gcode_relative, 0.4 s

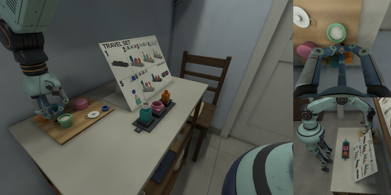R 615 210 856, 1 0 -100, 31 95 0, 13, tips 0 -15 146, 13 7 147, -13 7 146. Base. Camera 115 239 1144, 62 -60 -50, -70 -72 1

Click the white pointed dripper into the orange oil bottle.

G91 G1 X-34.8 Y-59.4 Z44.6 A0.0 B0.0 C0.0 S0.0
